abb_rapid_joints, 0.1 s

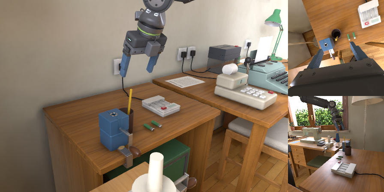R joints -28 41 68 -14 53 39, 652 288 995, 38 -2 -93, -7 -100 0, 88. Camera 164 694 1169, 69 -62 -38, -65 -76 4
MoveAbsJ [-28.1,40.9,67.7,-14.3,53.2,39.0], vmax, fine, tool0;
g_MoveTo 88.5;

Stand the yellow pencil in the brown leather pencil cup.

Stop;
